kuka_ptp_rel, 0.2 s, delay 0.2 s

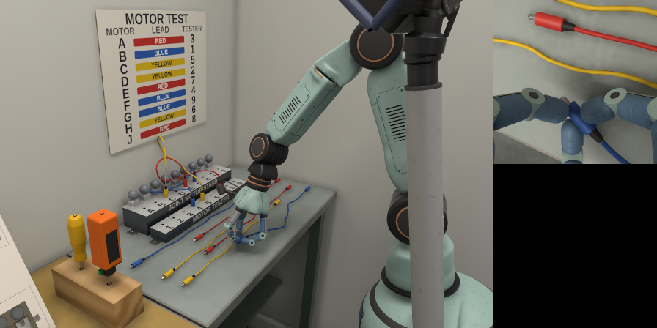R joints -7 4 131 36 29 83, 346 126 28, 10 33 -94, -27 -90 -35, 10, tips 0 -14 131, 12 7 131, -11 4 131. Torso joints 136. Base. Camera -106 853 587, 48 -79 -37, -85 -53 3

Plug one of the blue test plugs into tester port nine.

PTP_REL {A1 0.05, A2 -0.10, A3 0.10, A4 0.07, A5 0.00, A6 -0.12}
GRIP(0.0)
